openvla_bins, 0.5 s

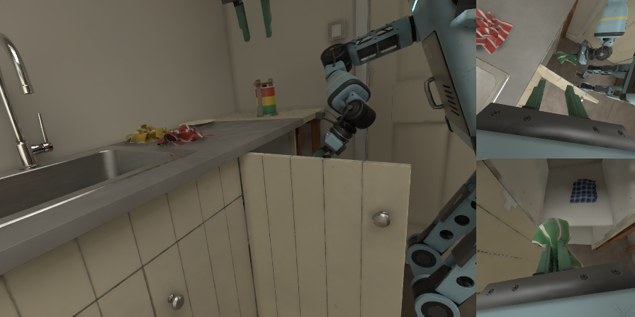R 244 12 835, -56 69 45, 35 -29 89, 10. L 43 -281 552, 25 70 67, 94 -2 -33, 40. Base. Camera 1064, -12 -96 -26

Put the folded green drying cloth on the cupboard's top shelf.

128 133 128 128 128 128 14 128 128 128 128 128 128 92 128 128 128
